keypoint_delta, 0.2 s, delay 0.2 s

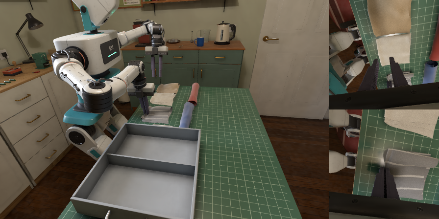R -123 491 835, 7 99 13, 98 -4 -20, 2. L -66 369 1067, -6 97 -25, 97 0 -24, 30. Base. Camera 508, -3 50 87, 100 5 0

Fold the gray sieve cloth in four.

R506494500452501509535501492 L500500500 B500500500
